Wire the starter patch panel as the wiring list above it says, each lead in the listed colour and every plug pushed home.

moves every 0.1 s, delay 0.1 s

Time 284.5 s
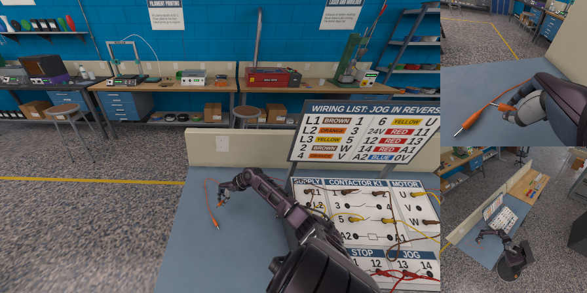C536 R503653361475591467434509575003t512526605i514547606m505537553r491536547l481535543e565610302 E457535

R530492531509512487500t502514496i502486495
R527492528508510488500
R517495518505506492500t502513496i502488496r500501500
hold
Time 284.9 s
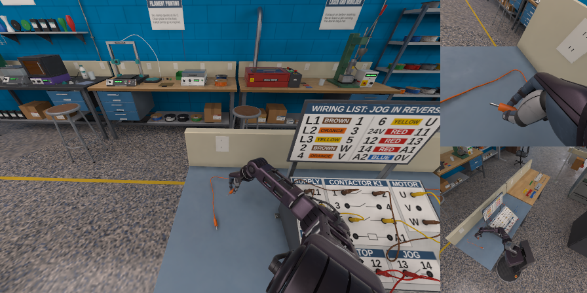C536 R515649375488598482449509586003t512526605i513547606m505538553r491536547l481535543e567604305 E457535

R500500500501501500500i502487495
hold
hold
B500503500
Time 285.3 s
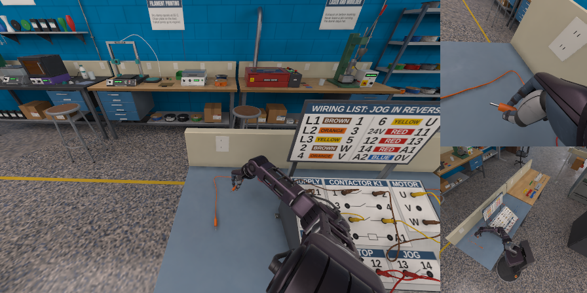C536 R517649377490598485452508587003t512526605i513547606m505538553r491536547l481535543e567604306 E457535

R499500499500500499500 B498511500
B496524499
B494536499
B493548498
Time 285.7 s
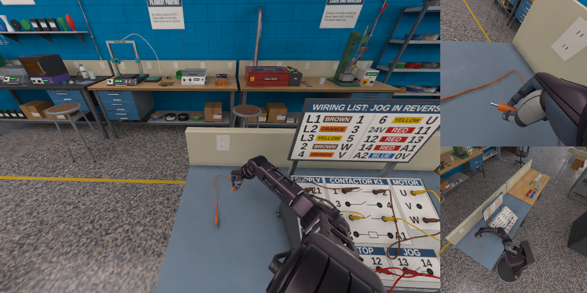C536 R517650376490598485452509587003t512526605i513547606m505538553r491536547l481535543e566603304 E457535

B491557498
R499499498 B490564498
B490567499
B490568498
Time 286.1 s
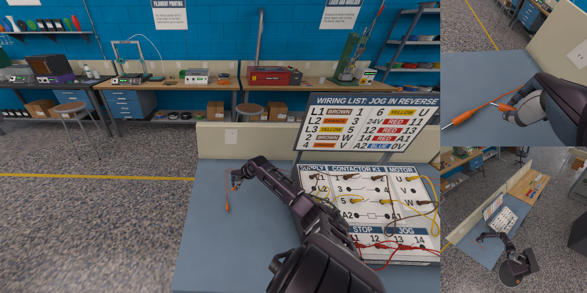C536 R517649376491598485452509587003t512526605i513547606m505538553r491536547l481535543e567604305 E457535

B490565498
B491562498
B492555499
B493547499
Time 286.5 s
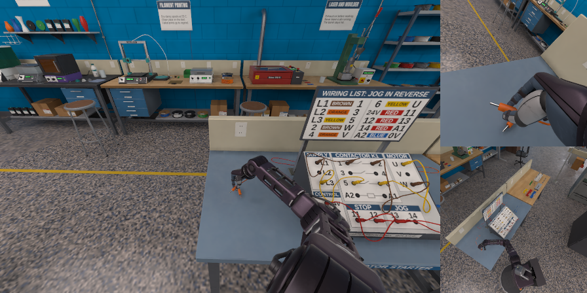C536 R517649377491598485452509587003t512526605i513547606m505538553r491536547l481535543e568604307 E457535

B494535499
B496523499
B498510499
hold
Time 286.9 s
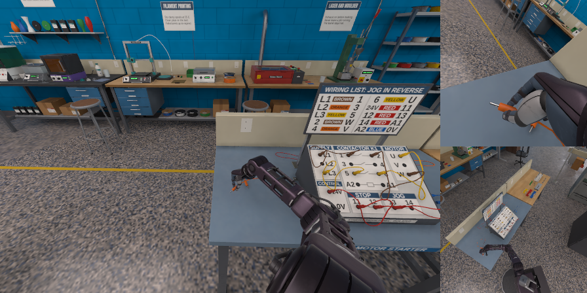C536 R518649378491598485452509587003t512526605i513547606m505538553r491536547l481535543e568604307 E457535

hold
hold
hold
hold
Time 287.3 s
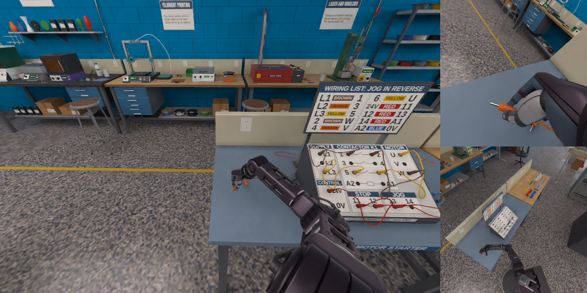C536 R517649377490598485452509587003t512526605i513547606m505538553r491536547l481535543e567604305 E457535

hold
hold
hold
hold
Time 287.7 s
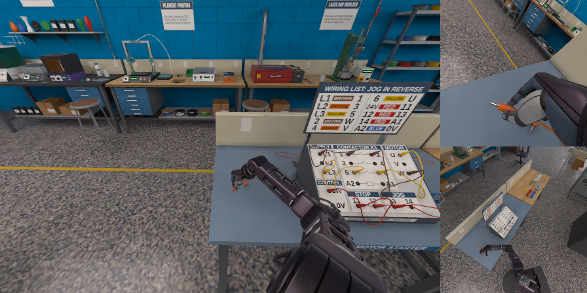C536 R517649377491598485452509587003t512526605i513547606m505538553r491536547l481535543e567604306 E457535

hold
R511490499504504497500
R524482500509509493500
R533475500512512491500
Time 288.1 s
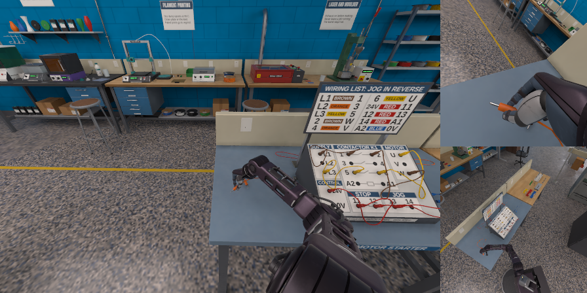C536 R520647377493599489455507589003t512526605i513547606m505538553r491536547l481535543e569603305 E457535

R534474500512512490500t501515495i502485494
R535473500512513490500t501517494i503483493
R534474501513513490500t502519493i504481492
R534475501513513490500t503521493i504479491
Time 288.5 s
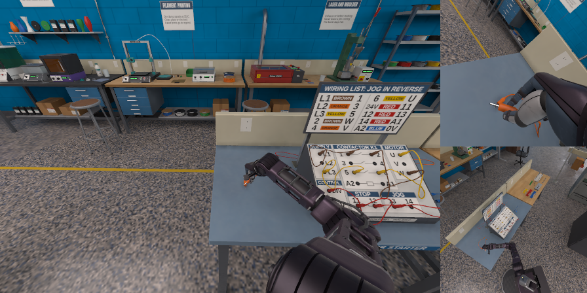C536 R535636378505600506472495596003t511527605i514546606m505538553r491536547l481535543e578599299 E457535

R535475501513513490500t504522491i504477489
R536475501512514490500t504523491i505476489
R536476501512514490500
R536478501513513489500
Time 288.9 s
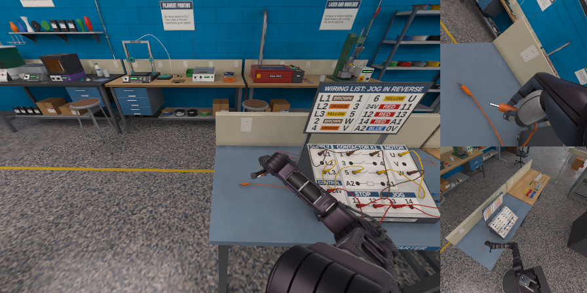C536 R550626380521595521489481597002t511527605i513546606m505538553r491536547l481535543e582600293 E457535

R537480501512513489500
R540481502510514488500
R544481503508514487500
R548482504505514486500
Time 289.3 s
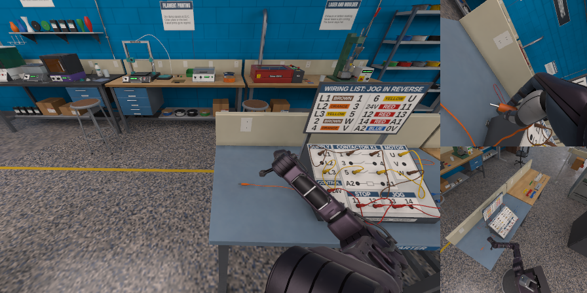C536 R567618381540586530503466594003t511527605i513546606m505538553r491536547l481535543e583601289 E457535

R550484504503515486500
R552487504502515485500e505490504
R552490505503515485500e504490505
R553494506503515485500e502491507
